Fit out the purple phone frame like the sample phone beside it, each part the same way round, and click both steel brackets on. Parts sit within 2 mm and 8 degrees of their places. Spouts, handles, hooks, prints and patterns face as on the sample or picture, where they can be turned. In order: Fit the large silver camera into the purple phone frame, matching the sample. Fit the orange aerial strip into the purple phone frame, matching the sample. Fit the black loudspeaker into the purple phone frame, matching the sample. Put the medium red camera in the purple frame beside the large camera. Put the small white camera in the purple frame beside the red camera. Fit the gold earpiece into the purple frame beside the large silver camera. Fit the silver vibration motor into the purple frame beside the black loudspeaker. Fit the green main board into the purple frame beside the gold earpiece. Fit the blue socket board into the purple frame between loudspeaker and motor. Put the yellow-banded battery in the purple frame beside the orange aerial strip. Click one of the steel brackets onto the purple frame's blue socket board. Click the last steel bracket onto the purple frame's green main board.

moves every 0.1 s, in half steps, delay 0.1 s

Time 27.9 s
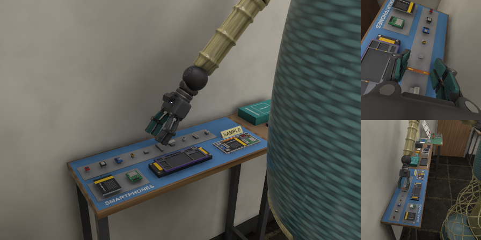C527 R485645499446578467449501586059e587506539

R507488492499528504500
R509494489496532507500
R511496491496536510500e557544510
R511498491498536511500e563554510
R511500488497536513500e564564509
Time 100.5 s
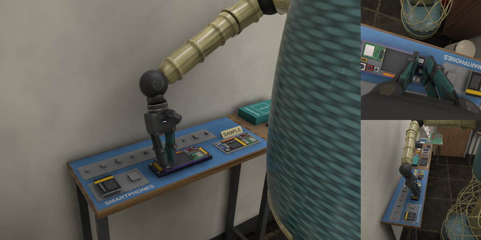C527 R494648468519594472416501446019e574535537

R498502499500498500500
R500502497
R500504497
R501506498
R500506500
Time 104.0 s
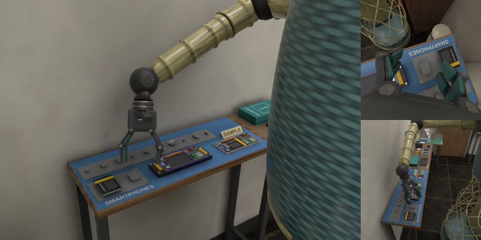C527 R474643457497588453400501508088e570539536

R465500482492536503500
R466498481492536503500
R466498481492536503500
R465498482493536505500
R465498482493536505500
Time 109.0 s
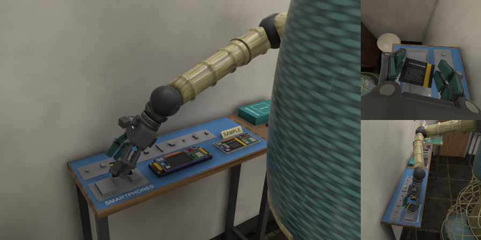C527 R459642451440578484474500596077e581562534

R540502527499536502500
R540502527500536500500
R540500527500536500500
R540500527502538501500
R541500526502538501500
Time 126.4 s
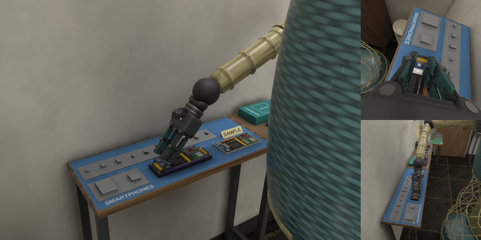C527 R493646472447578467446500584026e619547539

R513478522
R523484544
R534492567
R544498584e563474492
R549500593e570482487
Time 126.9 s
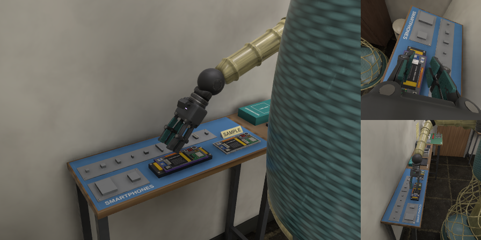C527 R498641481447578467446500584039e628540539

R550502597e570488484
R550506597e563492483
R549514596501500498500e557498484
R546518591
R538522575
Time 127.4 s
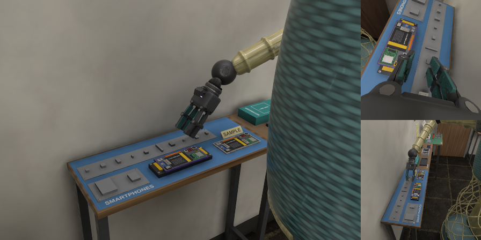C527 R513643510447578467446500584039e648537534

R525522554
R515520529
R506516511
R502510501
R500506500
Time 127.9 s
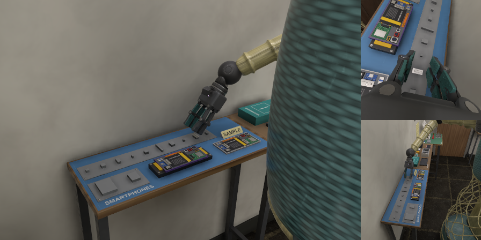C527 R518648520447578467446500584039e650538534

hold
hold
hold
hold
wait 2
R498502499500500500487
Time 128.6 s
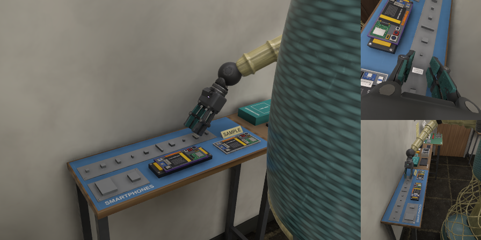C527 R518649520447578467447500584039e649539534

R498504499
R498508499
R500508497
R500506497
R498504499
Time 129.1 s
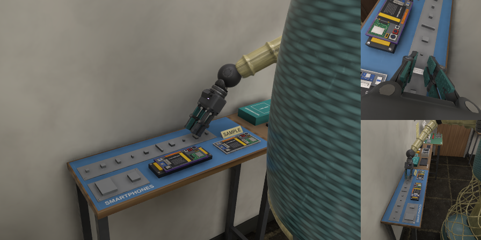C527 R518651520447578467446500584026e649539534

R498502499
hold
R501500498501500498492
hold
R498500499
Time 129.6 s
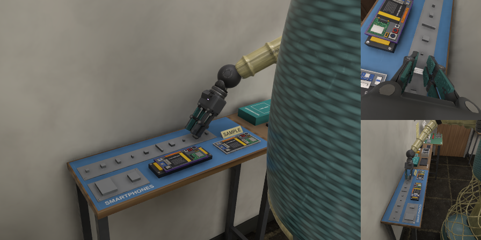C527 R518651520448579467446500584021e648539534

R498500499500500500495
hold
hold
R498492499
R498486499
R498476499
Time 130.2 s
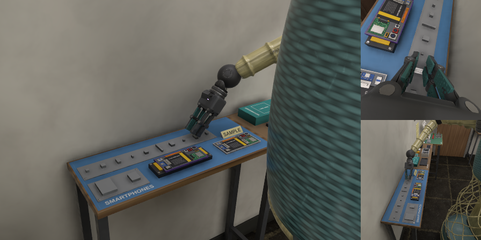C527 R518651520448579467446500584021e648539534

R500470494
R497468482
R495470463
R490478438
R489488416
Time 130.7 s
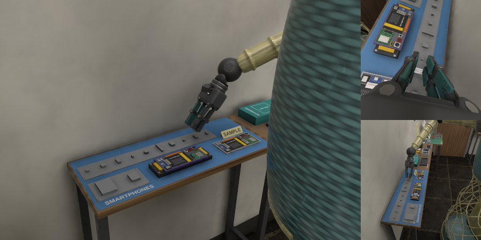C527 R517643516448579467446499584021e651536533

R485496402
R483500395e474508509
R485508399e471516509
R487514409
R490516430
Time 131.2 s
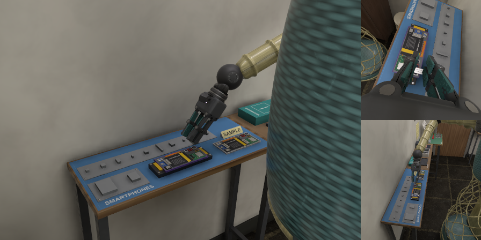C527 R514643491448579468446499584021e645537535

R491516452
R496512475
R499508492
R501506498
R500504500
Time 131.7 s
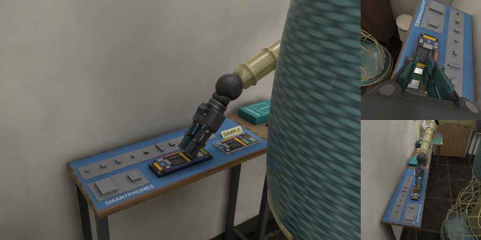C527 R512646480448579467446500584021e639541536

hold
hold
hold
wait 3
R501502498
hold
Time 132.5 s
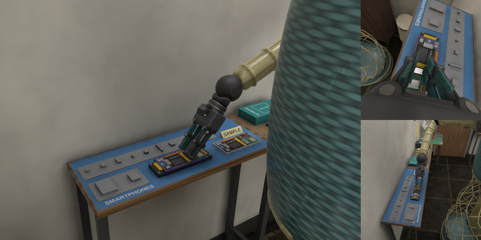C527 R512647480448579467446500584021e639541537

R498502499
R498504499
hold
hold
hold
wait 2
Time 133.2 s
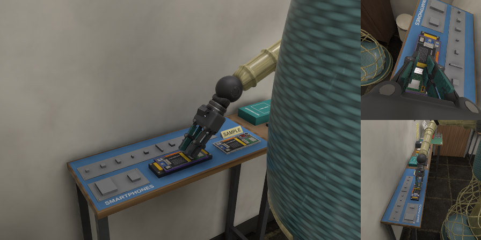C527 R512648480448579467446500584021e639541537

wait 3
R500506500
R500510500
R500514500
R498518499
R498524499
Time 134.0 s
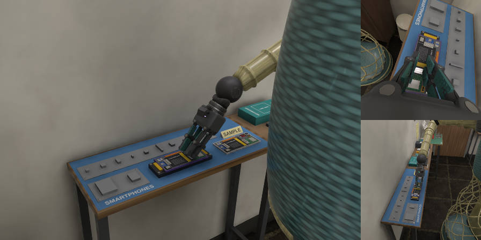C527 R512648480448579467446499584021e638541537

R498528499
R498534499
R498538499
R498540499
R498542499
hold
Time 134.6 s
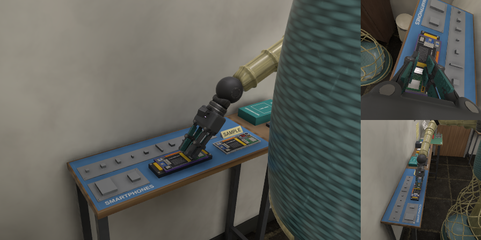C527 R512648480447579467446499584021e638541537

hold
R498536499
R498530499
R498520499
R498512499
R498506499
R498502499
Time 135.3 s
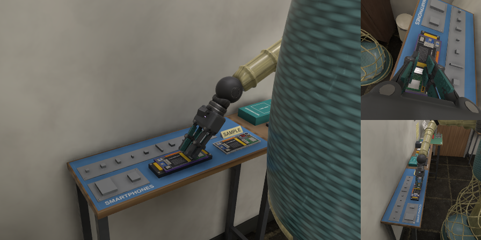C527 R512648480448579467446500584021e638541537

R498498499
R498496499
hold
hold
hold
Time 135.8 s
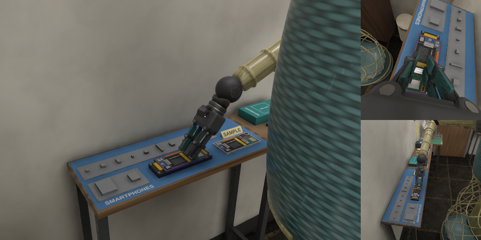C527 R512648480448579467446500584021e638541537

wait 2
R500496497500500500510
R500496497500500500506
hold
R500502500
hold
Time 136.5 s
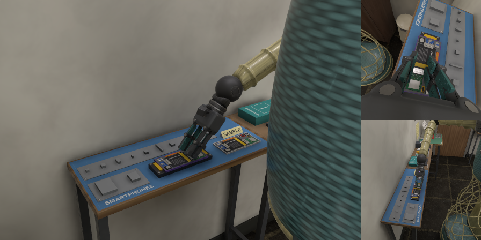C527 R512647479448579467446500584027e638541537

hold
R500496500e507504498
R500490500
R501480498
R500470497
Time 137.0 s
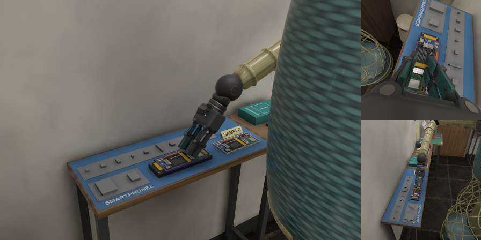C527 R512646480448579467446500584027e639541536

R500462497500506500540
R498454493499512502540
R498454490499520504540
R498458487499528504540
R499466486499532504540
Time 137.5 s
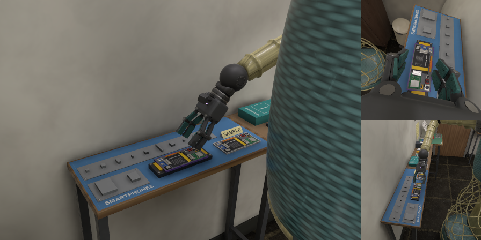C527 R512635478443578473457499590073e644539535

R498474485498534506531
R498484487498532506500
R499494489499528504500
R498498490499520504500
R497500495499510502500
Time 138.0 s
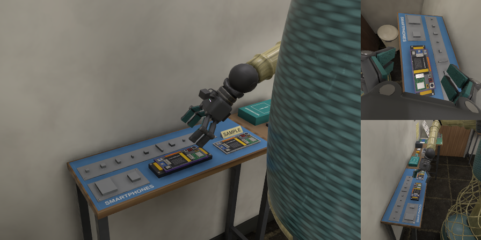C527 R512630475435575490484500599112e649544533

R500500497500506500500
hold
hold
hold
hold
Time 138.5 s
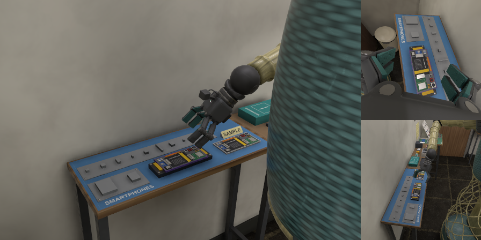C527 R512630475434575492487500599112e649545533

hold
hold
hold
hold
hold
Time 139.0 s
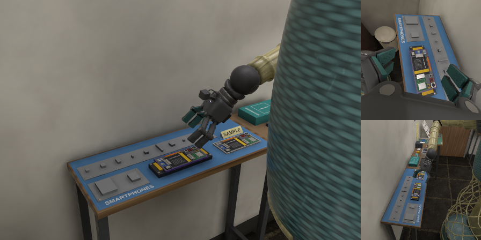C527 R512630475434575492487500599112e649545533

done
